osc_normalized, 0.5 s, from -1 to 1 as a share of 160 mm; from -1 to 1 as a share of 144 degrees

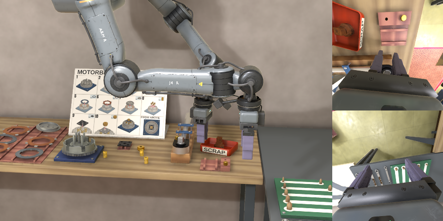R 505 -243 217, 0 0 -100, 0 100 0, 94. L 361 159 101, -1 0 -100, -22 -97 0, 28. Base. Camera 425 -1711 775, -10 95 -29, 99 11 0

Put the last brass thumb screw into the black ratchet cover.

[0.000, 0.000, 0.000, 0.000, 0.000, 0.000, -1.00, 0.327, -0.178, -0.067, -0.001, 0.000, 0.410, 0.39, 0.000, 0.000, 0.000]
